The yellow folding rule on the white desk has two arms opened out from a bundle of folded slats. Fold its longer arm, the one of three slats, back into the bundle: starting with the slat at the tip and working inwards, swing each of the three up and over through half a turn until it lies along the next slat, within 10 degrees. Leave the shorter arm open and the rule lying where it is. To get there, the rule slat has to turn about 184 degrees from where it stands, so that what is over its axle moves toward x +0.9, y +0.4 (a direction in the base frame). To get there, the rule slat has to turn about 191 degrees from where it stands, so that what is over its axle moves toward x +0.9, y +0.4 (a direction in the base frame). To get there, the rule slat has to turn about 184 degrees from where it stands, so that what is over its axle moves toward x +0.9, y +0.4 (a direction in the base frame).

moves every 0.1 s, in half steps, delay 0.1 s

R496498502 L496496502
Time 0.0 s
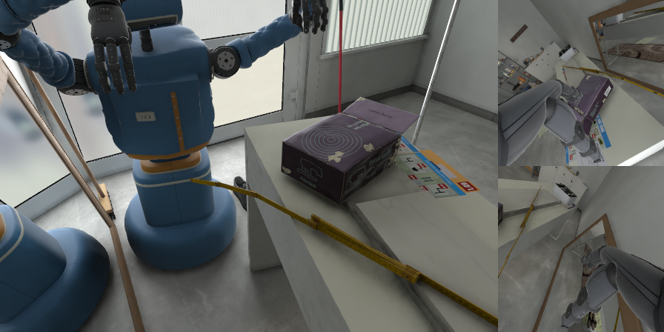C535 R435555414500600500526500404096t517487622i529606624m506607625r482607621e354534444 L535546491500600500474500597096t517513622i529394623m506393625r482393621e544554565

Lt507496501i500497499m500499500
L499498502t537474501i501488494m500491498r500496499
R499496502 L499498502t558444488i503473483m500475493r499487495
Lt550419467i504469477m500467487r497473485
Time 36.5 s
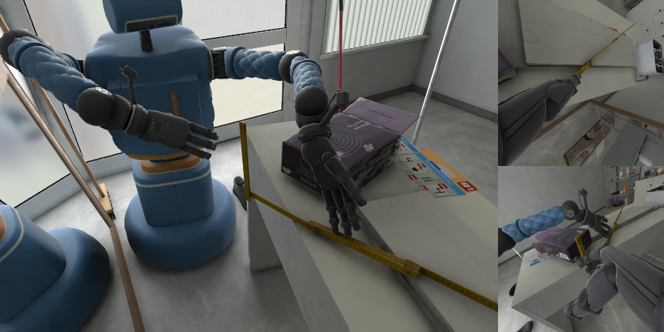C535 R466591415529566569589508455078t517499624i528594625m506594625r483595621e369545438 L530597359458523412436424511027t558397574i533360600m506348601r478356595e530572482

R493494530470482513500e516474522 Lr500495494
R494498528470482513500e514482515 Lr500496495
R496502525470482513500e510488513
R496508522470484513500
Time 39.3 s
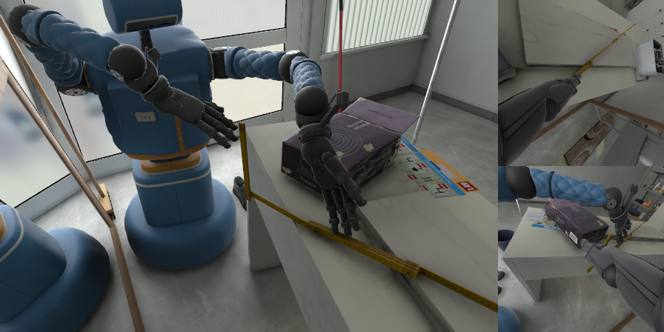C535 R465593424500593537596510474028t558603574i533643596m506653602r478644597e374535447 L530597359458523412436424511027t558397574i533361601m506348601r478356595e530572482

R511498496 Lr500495495
R510496493t500500499
R511498488t499500500e516528485 Lr500496496
R515500486498502496500e514530481 Lr500498497
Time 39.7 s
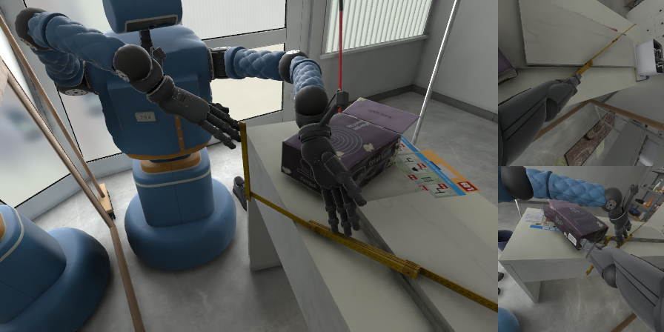C535 R468593423500593537596510474028t558603574i533643596m506652602r478644597e377537447 L530597359458523412436424511027t558397574i533360601m506348601r478355596e530572482

R520504480496504495500e516530485 Lr500498497
R529508474496506492500m500502498e520538483 Lr500498497
R533512472494508491500e522542481 Lr500498497
R533516472494510491500m500502497e522544481
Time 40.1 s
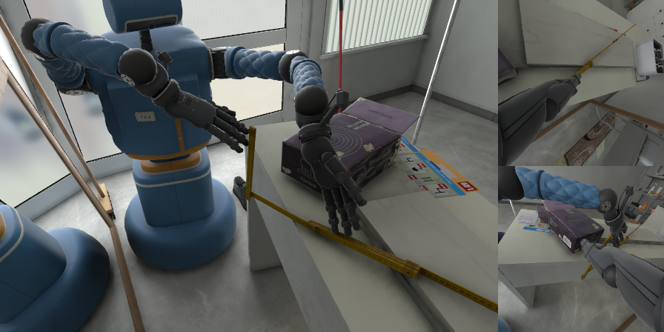C535 R474594418504593535596506472028t558603574i533643596m506652603r478644597e380542443 L530597359458523412436424511027t558397574i533360601m506348601r478356597e530572482

R534520475494510491500m500502497e519544484 Lr500498498
R531522476493508490500e520544483 Lr500497497
R531526476494508491500e521546486 Lr500497497e496512492
R530526477494508491500e523544490 Lr500497497
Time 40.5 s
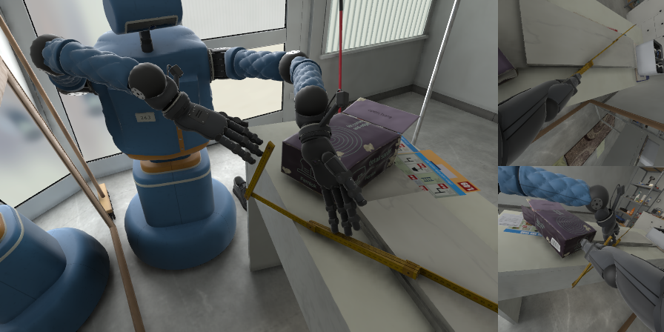C535 R482599412513594531594498466028t558603574i533643596m506653601r478644597e384551440 L530597359458523412436424510027t558397574i533360600m506348601r478356597e530572482

R527530480493508492500e520546490 Lr500497497
R526534482493508492500m500501499e518544493 Lr500498497
R523536482493508492500e518534499 Lr500497496
R522538484493508492500 Lr500497496
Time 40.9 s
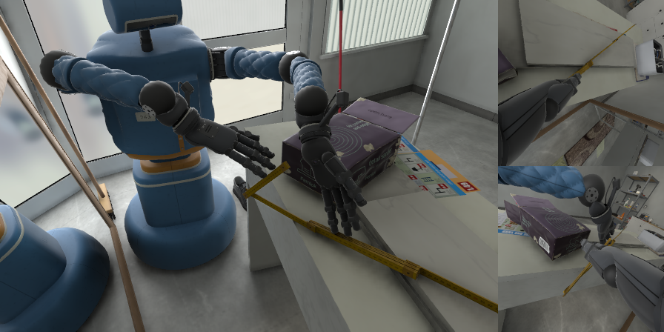C535 R489606407521594525591491460029t558603574i533643596m506654600r478644597e388559438 L530597359458523412436424511027t558397574i533360600m506348601r478356597e530573482

R521540488493508492500m500500501 Lr500497497
R518542489493508492500 Lr500497497
R517542490493508492500 Lr500497496
R516544492493508492500m500499500 Lr500497496
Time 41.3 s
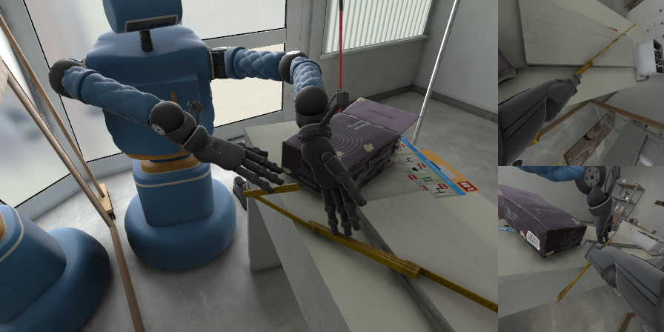C535 R494615403528594519588483455029t558603574i533643596m506655600r478644597e391564438 L530597359458523412436424511027t558397574i533360600m506348601r478356598e530573482

R514538495495508494500m500499501 Lr500497496
R510530497495506496500 Lr500496495
R506524499497504498500 Lr500496494
R504524501497504498500m500499501 Lr500496494
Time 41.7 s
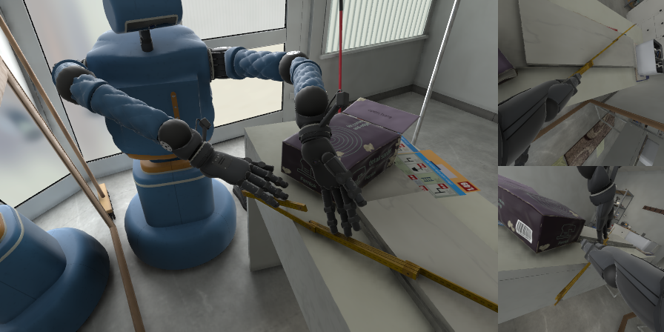C535 R498624401533593513584477452028t558603574i533643596m506653601r478644597e393567439 L530597359458523412437423511027t558397574i533360600m506348601r478357599e530573482

R504524501497506498500m500500499 Lr500496494
R503524502497506498500m500499500 Lr500496493
R503520502497504498500m500501498 Lr500495493
R500516503497502498500m500501497 Lr500495492
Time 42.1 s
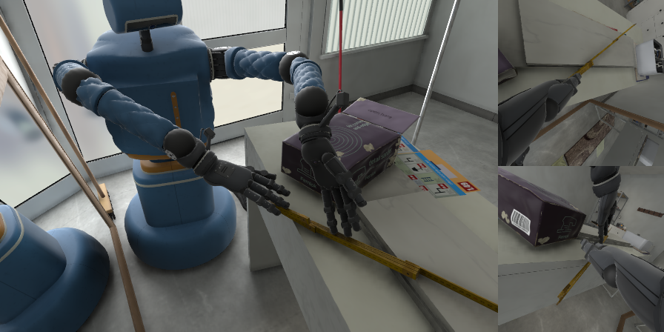C535 R500629400536593509582474449028t558603574i533643596m506652603r478644597e395569440 L530597359458522412437423511027t558397574i533360600m506348601r478357599e530573482

R500510503498502499500m500501497 Lr500495492
Rm500501496 Lr500495492
R498496503m500502496 Lr500495491
R496488502m500502495 Lr500495490
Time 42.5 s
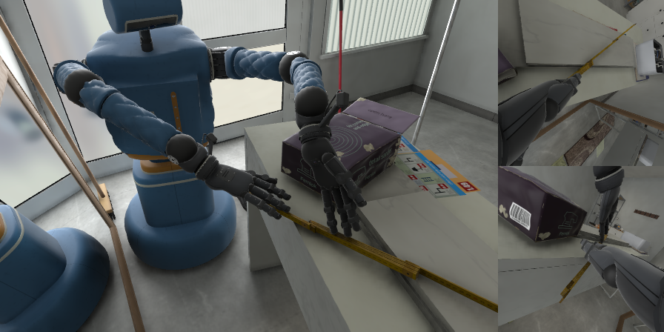C535 R500632400537593507581472449028t558603574i533643596m506653602r478644597e396570440 L530597359458522412437423511027t558397574i533360600m506348601r478357599e530573482

R496482502m500501499 Lr500494489
R492478501m500499502 Lr500493487
R487478500m500499503 Lr500495491
R484478501 Lr500496493
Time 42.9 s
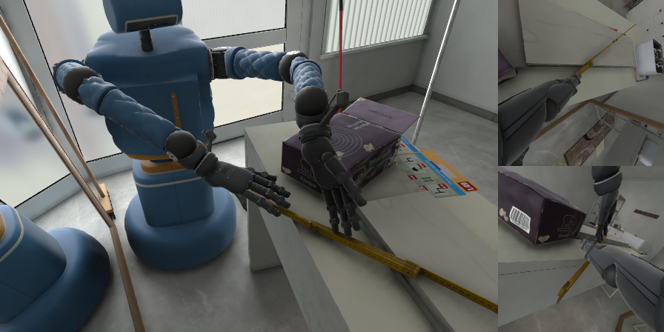C535 R500630400537593508581472448029t558603574i533643596m506654600r478644597e396567440 L530597359458522412437423511027t558397574i533360600m506348601r478355594e530573482

R488482503 Lr500496494
Lr500496495
Lr500495496
Lr500496497
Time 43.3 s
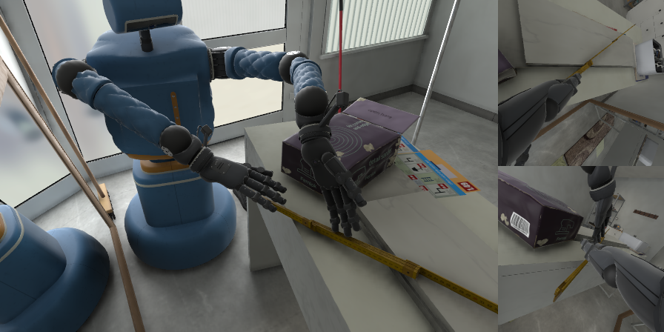C535 R498627400537593508581472448028t558603574i533643596m506653601r478644597e394564440 L530597359457522412437424511027t558397574i533360600m506348601r478355592e530573482

Lr500496497
R499494502 L499502504r500496497
Re502506497 L499500504r500496497e499508494
Re502506494 Lr500496497e505514494
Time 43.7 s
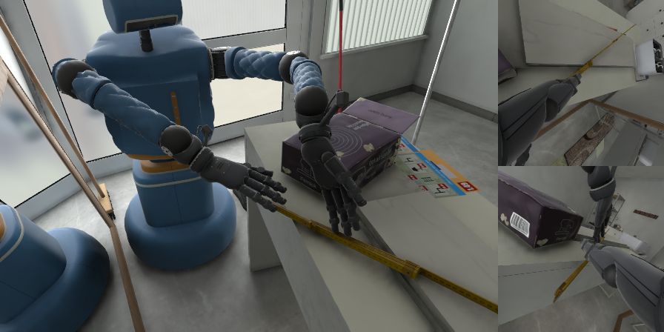C535 R498626400537593508581472448028t558603574i533643596m506653601r478644597e394564440 L530597359458522412437423511027t558397574i533360600m506348601r478355594e530573482

Re500508493 L500504503r500497496e508520493
R497496500 Li500500499r500497497e505520494
R497498500 L500506503r501498498
Re502510497 Li500500499r501500499e499514494
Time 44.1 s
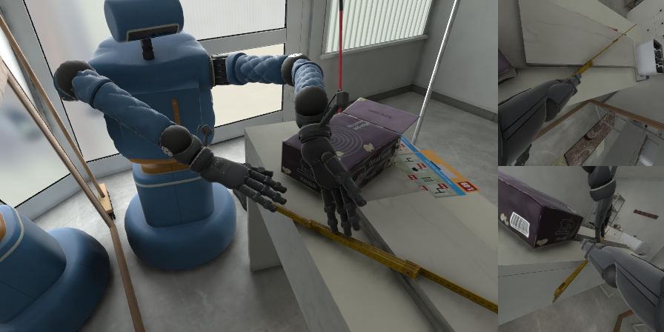C535 R498627400537593508581472448028t558603574i533643596m506653601r478644597e394564439 L530597359458523412437423511027t558397574i533360601m506348601r478355597e532575482

Li501496494r501499498
Lr500496494
R498496503 L498500503r500494491
Lr500494491
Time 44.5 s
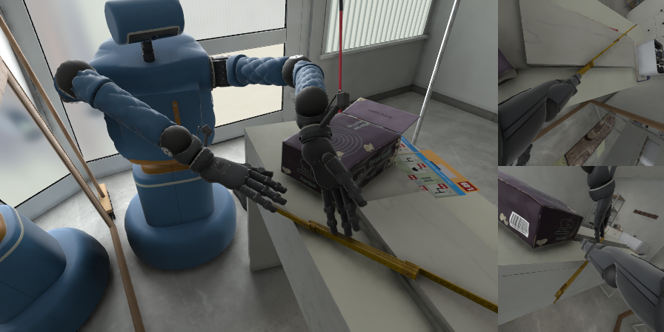C535 R498627400537593508581472448028t558603574i533643596m506653601r478644597e394563439 L530597359458523412436423510026t558397574i533361601m506348601r478358600e533575482

Lr500494491
Lr500495491
R497492510505500496500 L499502504500502500500r500495491
R497488518513498492500 L499504504501504498500r500495491
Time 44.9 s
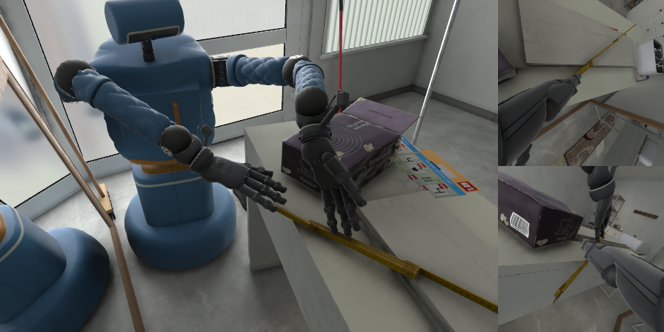C535 R498626400537593508581472448028t558603574i533643596m506653601r478644597e394563439 L530597359458522412437423511027t558397574i533360600m506348601r478356598e533575482

R495482524522496487500 L499504504501506498500r500496491
R494480528528496483500 L499504504500506500500r500496491
R492480527529496482500 L501504506500506500500r500497492
R494480525530496483500 L499504504501506498500r500497493
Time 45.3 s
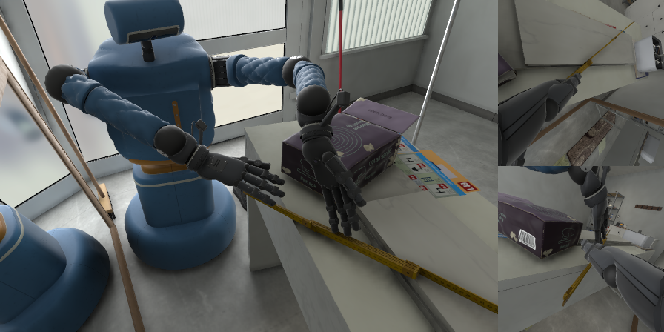C535 R497623405545587522580473446028t558603574i533643596m506653601r478644597e388566435 L530597360454523414437424513027t558397574i533360600m506348601r478356595e533576482

R490484520530494483500 L499504504503506500500r500496495
R490486517530494483500 L498502506500506500500r500496495
R486490512530496483500e476554479 L500502507500506500500r500496496
R486492509530496480500e478554483 L501504506501506498500r500496497
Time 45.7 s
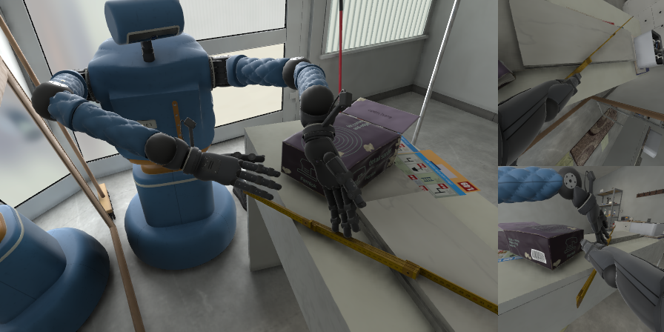C535 R496620410554573542578475443028t558603574i533643596m506653601r478644597e380575429 L529597360451524416437424516027t558397574i533360600m506348601r478356593e533577482

R484496505530496480500 L501504506501506498500r500496497
R484502501530496483500 L501504506501506498500r500496497
R482508497530496483500 L501504506501506498500r500496497
R480510493530496483500 L499504504501506498500r500496497
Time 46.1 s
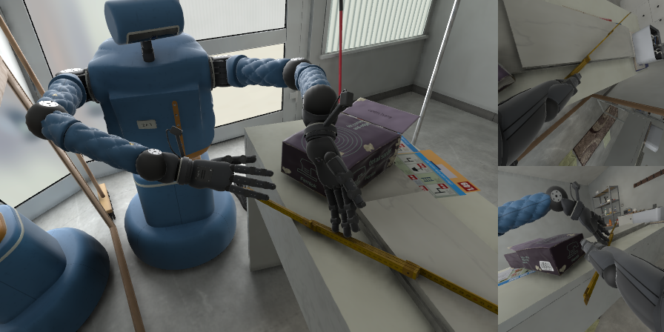C535 R494618412561553559577478440028t558603574i533643596m506653601r478644597e375586426 L529597361447525419437425518027t558397574i533360600m506348601r478356595e533577482

R480516490530494483500 L499504504501506498500r500496497
R480520487529496482500 L499504504500506500500r500496496
R480528487529496482500 L499504504500506500500r500497497
R480532487530496483500 L501504506501506498500r500496496
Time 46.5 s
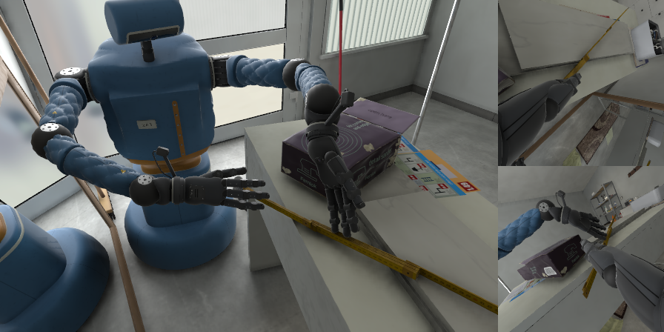C535 R490621410565530570576481438028t558603574i533643596m506653601r478644597e373601425 L529597361444526422437425520027t558397574i533360600m506348601r478356597e533578482

R482538494530496483500 Li500501500r500496496
R485538504530496483500 L500504503r500496495
R492532517526496485500 Li500497496r500497496
R499522524518498489500 Lr500496494
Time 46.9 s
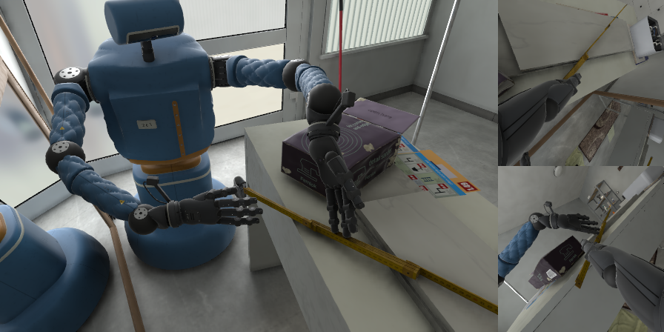C535 R486629408565504576576486437028t558603574i533643596m506653601r478644597e375615429 L528597361442527423437425521025t558397574i533363603m506348601r478356598e533578482

R500510520509498494500 Lr500495493
Lr500495492
Lr500494492
R499496504500500500500 Lr500494492
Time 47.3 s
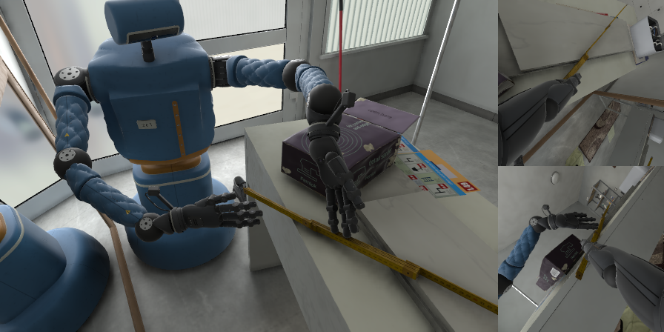C535 R486632411563494577576487436028t558603574i533643596m506653601r478644597e376620431 L529598361442527423437425521026t558397574i533361601m506348601r478357599e533578482

Lr500494492
Lr500495492
R497498500 Lr500495491
R497500500 Lr500495491
R498502503e508512503 Lr500495491
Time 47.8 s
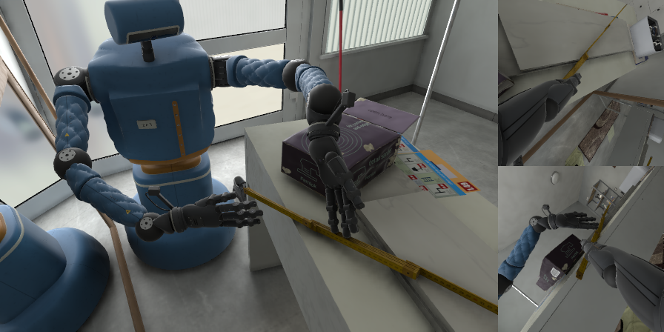C535 R486632411563494577576487436028t558603574i533643596m506653601r478644597e376620431 L529598361442527423437425522027t558397574i533360601m506348601r478356598e533578482

R498504503e504518501 L502502504r500495491
R499504502e503516500 Lr500495490
R499504502e506514499 Lr500495490
R499504502e506514499 Lr500496491
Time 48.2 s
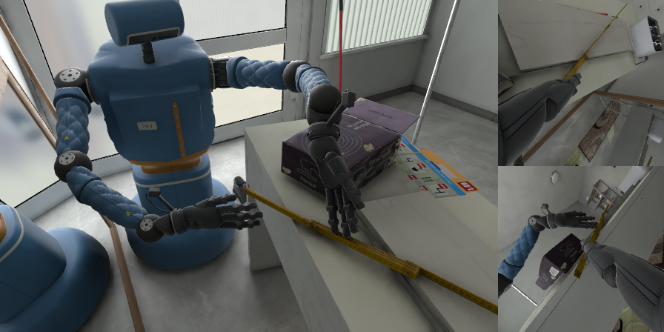C535 R486633411563494577576487436028t558603574i533643596m506653601r478644597e375623431 L528597361442527423437425522027t558397574i533360601m506348601r478356598e534579482

R499506502e504514498 Lr500496492
R498506503e504514498 Lr500495493
R496504502e504514498 Lr500495494
R496504502e504514498 Lr500494494
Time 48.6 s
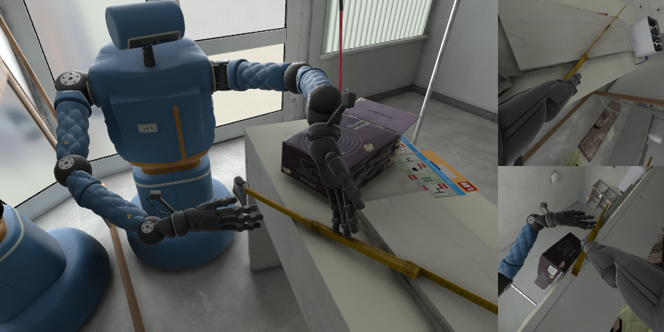C535 R486635411563494577576487436028t558603574i533643596m506653601r478644597e374626430 L529598361442527423437425522027t558397574i533360601m506348601r478357594e534580481

R499506502e504512498 Lr500495495
R499504502e506510499 Lr500495495
R499502502e506510499 Lr500495496
R498500503 Lr500495496
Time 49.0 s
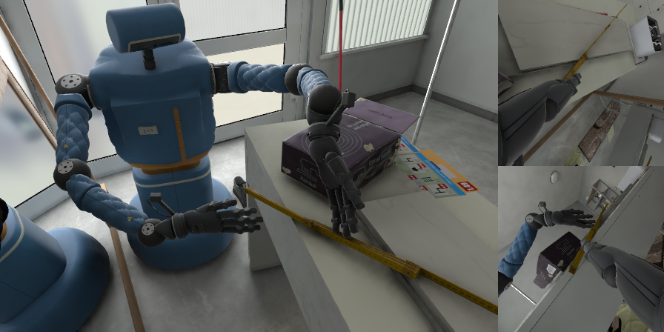C535 R486637411563494577576487436028t558603574i533643596m506653601r478644597e374628429 L529598361442527423437425522027t558397574i533360600m506348601r478356594e535581481

R498500503 Lr500496496
L502504504r500496496
Lr500496496
Lr500496496
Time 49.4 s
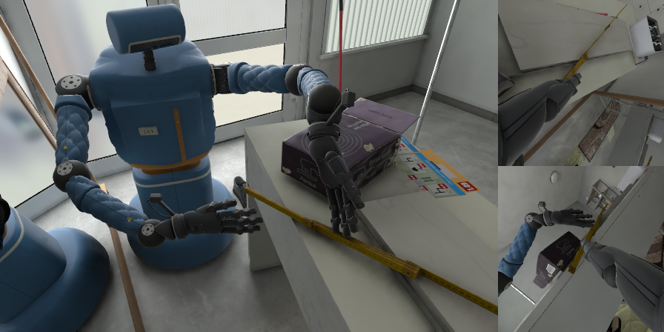C535 R486637411563494577576487436028t558603574i533643596m506653601r478644597e373629429 L529597362442527423437426522027t558397574i533360600m506348601r478356595e535581481

Lr501496496
Lr501497496
Lr500496496
Lr500496495
R499498502 Lr500496495
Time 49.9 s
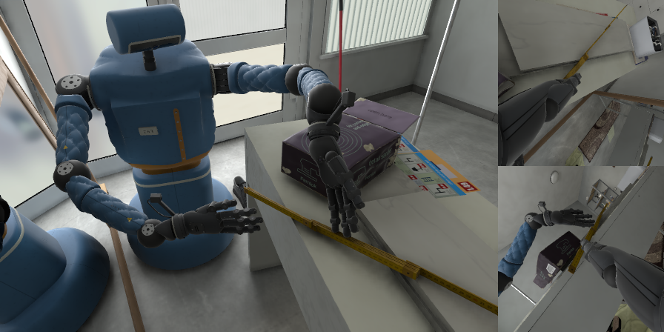C535 R486638412563494577576487436028t558603574i533643596m506653601r478644597e373629429 L529597362442527423437426522027t558397574i533360600m506348601r478356597e535581481

R499500502e506510499 Lr500496495
R499502502e504512498 Lr500495494
R497506500e504510498 L500502503r500495493
R499502502e506508499 L500502503r500495493
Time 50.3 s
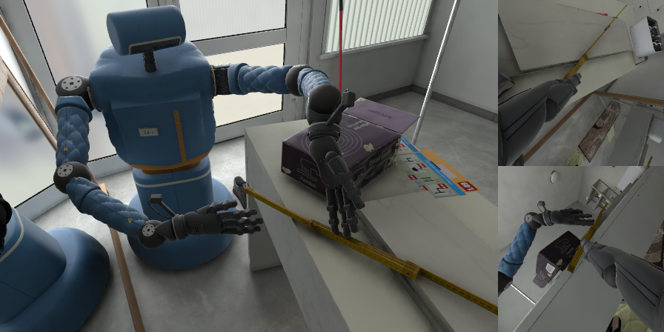C535 R486638411563494577576488436028t558603574i533643596m506653601r478644597e373631428 L529598362442527423437426522027t558397574i533360600m506348601r478356598e536582481

R498506503e504512498 Lr500495493
R496506502e504512498 Lr500495493
R497506500e504512498 Li500497496r500494492
R499504502e504512498 Lr500494492
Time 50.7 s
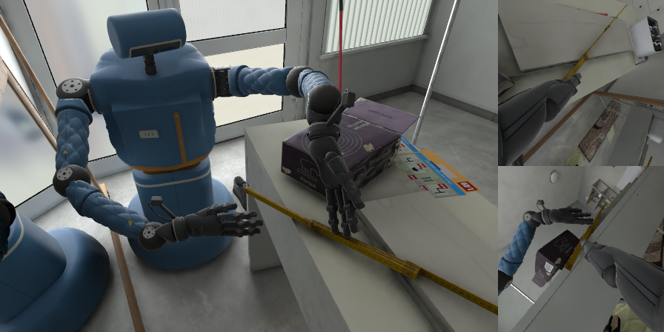C535 R486640411563494577576487436028t558603574i533643596m506653601r478644597e372633428 L529598361442527423437426522027t558397574i533360600m506348601r478356598e536583481

R499506502e504512498 Lr500495492
R499504502e504510498 Lr500494491
R499504502e504510498 Lr500495492
R499502502e504508498 Lr500496494
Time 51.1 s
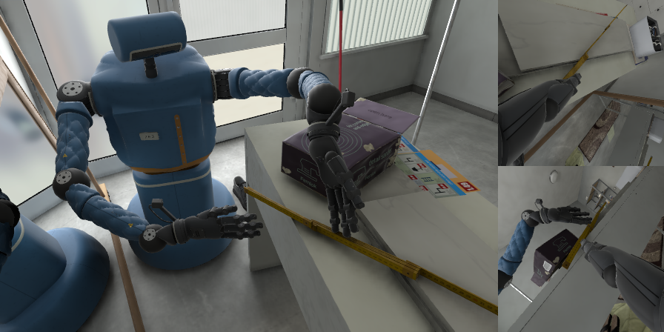C535 R486642411563494577576487436028t558603574i533643596m506653601r478644597e372635427 L528597362442527423437426522027t558397574i533360600m506348601r478355596e537584481

R498500503 Lr500495493
R498500503 Lr500494492
L500504503r500494492
R499498502 Lr500494493
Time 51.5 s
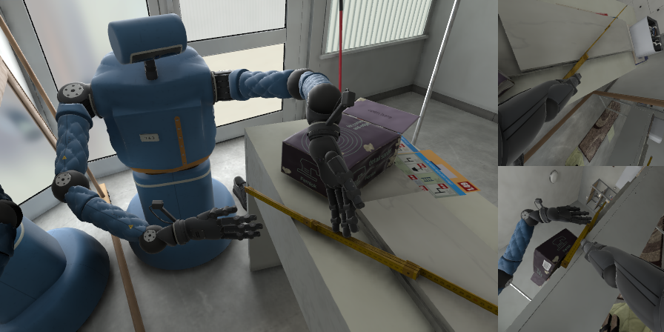C535 R486643412563494577576487436028t558603574i533643596m506653601r478644597e371636426 L528597361442527423437426522027t558397574i533360600m506348601r478355595e537584481

Lr500494493
Lr500495494
Lr501498497
Lr501499498
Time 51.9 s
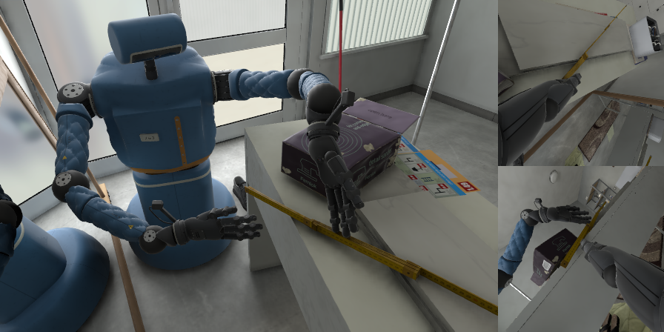C535 R486643411563494577576487436028t558603574i533643596m506653601r478644597e371636426 L528597361442527423437425522027t558397574i533360600m506348601r478354595e537584481

Li500501500r501498498
Lr501498498
L500504503i500497496r501498498
R501498506500500497500 L502504501502502501500r501497497
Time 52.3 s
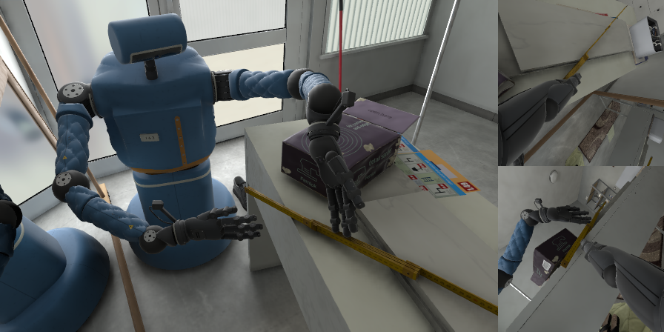C535 R486643412563494577576487436028t558603574i533643596m506653601r478644597e371636426 L529597362442527423437426522025t558397574i533363603m506348601r478356597e537584481

R505500514499500494500 L500504500503502502500r501497496
R512502521499500494500 L501504498503502502500r501497496
R518502526499500494500 L501504498505504504500r501496495
R522500527499500494500 L502502501505504504500r501496494
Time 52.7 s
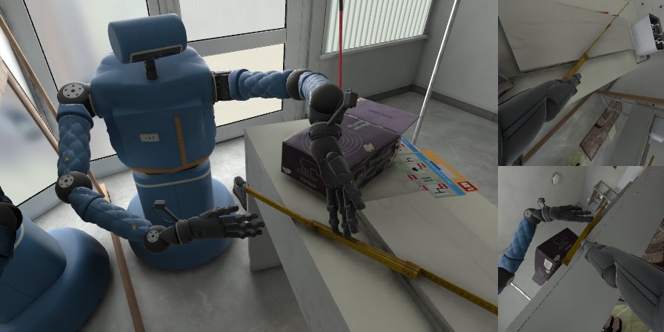C535 R488644414563492577576485437028t558603574i533643596m506653601r478644597e373638427 L529598361441528425438425521026t558397574i533361601m506348601r478357599e536584479

R525496526 L500502500505502504500r500495494
R519490522 L501504498505502504500r501496494
R509484514 L501504498505502504500r501496494
R501482506 L501504498503502502500r501496494
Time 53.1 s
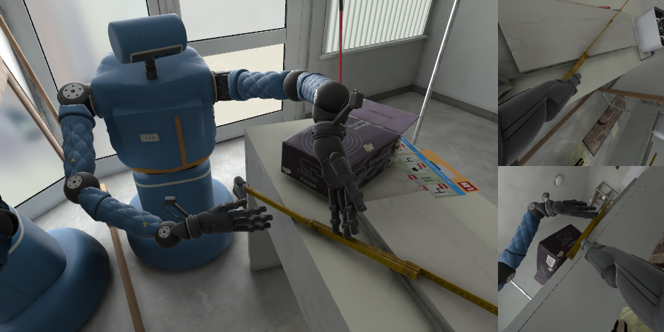C535 R493643419563491577575483437028t558603574i533643596m506653601r478644597e376640429 L529597361438530427440423519027t558397574i533361601m506348601r478356597e533584477

R498480503 Lr501497496
R498480503 Lr501496494
R498480503499500502500 Lr501495494
R496474502 Lr500494493
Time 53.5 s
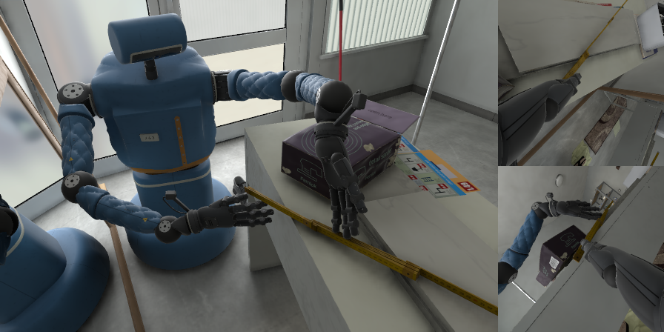C535 R493640420563491577575483437028t558603574i533643596m506653601r478644597e376638428 L529597360438531428441422518027t558397574i533360601m506348601r478356596e532584475

R496466502499500502500 Lm500499500r500494493
R499464502499500502500 L500506503r501496495
R499464502499500502500 Lm500500501r501496496
R500464500499500502500 Lr501496496
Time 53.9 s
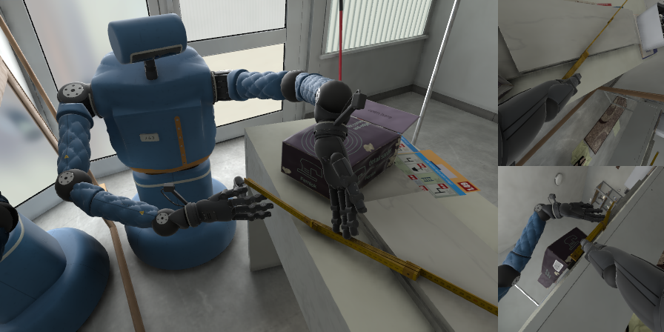C535 R493634420563493577576484437028t558603574i533643597m506653601r478644597e374634426 L529597360438530428441422519027t558397574i533360601m506347601r478355595e532584475

R501464498499500502500i500500499 Lr501497497
R501464498499502502500 Lm500499499r501497497
R504464498499504502500 L500506503r501497496
R507468500499506502500i500499501 Lr501497496
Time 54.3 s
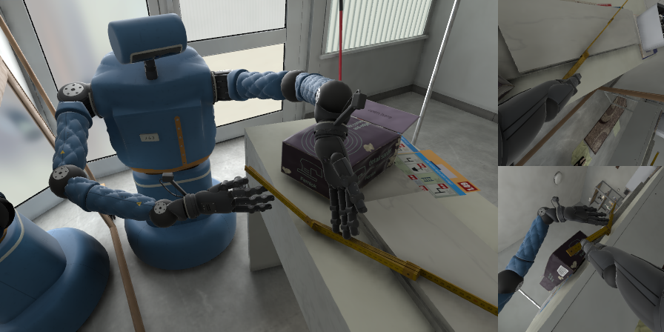C535 R493627420564494577575486436028t558603574i533642596m506653601r478644597e372629424 L529597360438530428440422518027t558397574i533360601m506347602r478356597e532584475

R506474502499506502500 Lr501500499
R502482501 Lr501496495
R500492500i500499501 Lr501495493
Lr500495492
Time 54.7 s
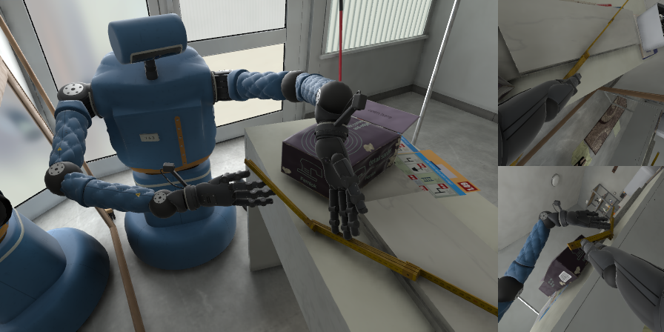C535 R495622419567495574573487433027t558603574i533641597m506653601r478644597e372626422 L530598360438531428440422519027t558397574i533360600m506347602r478358600e532584475

Lr500495492
Ri500501500 Lm500500499r500495492
R498498503 Lr500495492
R498502503i500502499 Lm500499498r500495491
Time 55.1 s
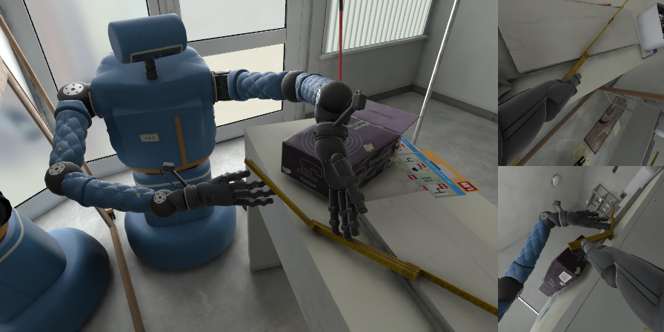C535 R495622419567495574573487433027t558603574i533641598m506653601r478644597e372626423 L529598360438530428440422519027t558397574i533360600m506347601r478357599e532584475

R494504501i500502498 Lm500501500r500495491
R492502497 Li500497496m500501501r500495491
R494494495500502500500i500500499 Lr500495490
R500484497499504502500 Lr500494489
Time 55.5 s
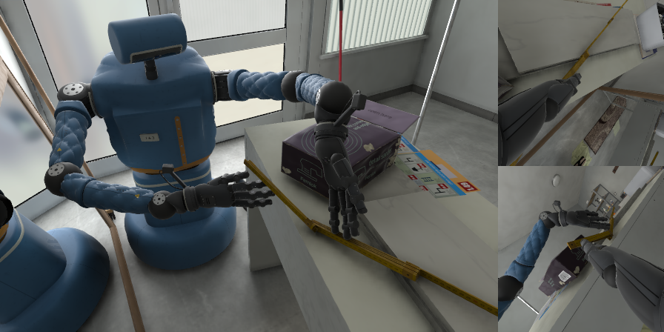C535 R494623419567495574573486433028t558603574i533643597m506653601r478644597e371627423 L529598360437530428441422519027t558397574i533360600m506347601r478357599e532584475

R504474498499506502500i500497503 Lr500494489
R508466496498508503500i500502497 Lm500501501r500492486
R510462493498510503500i501504494e506470492 Lr500494492
R513462492498512503500i501506492e508468493 Lr501495494
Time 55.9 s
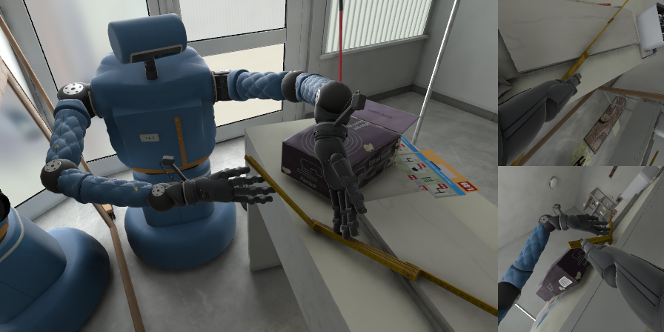C535 R496617418570497571570488430026t558603574i533638602m506653601r478644597e371623421 L529598360437530428441422519027t558397574i533360600m506347601r478355592e532584475

R516468489498512503500i501505492e511472496 Lm500501502r501495496
R516468489499510502500i501505492e514474498 Lm500501502r501495496
R517470488499512502500t499501500i501504492 Lr501495496
R518468486498512503500 Lm500500501r501496496
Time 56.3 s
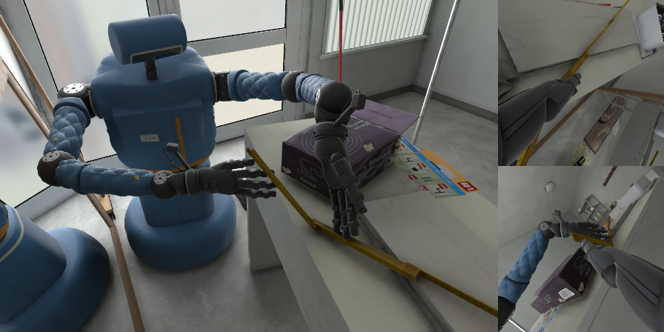C535 R500610415576499565564489424027t557603574i533641599m506653601r478644597e373616420 L529597360437530428440422519027t558397574i533360600m506348602r478355594e532584475

R520470487500510503500t501500500i500501496 Lm500499499r501496495
R520472487500510503500i501504493 Lr501496495
R517476488500510503500t501499500i500502498 Lr501496496
R514480491502508501500t501499500i500501499 Lr501496496
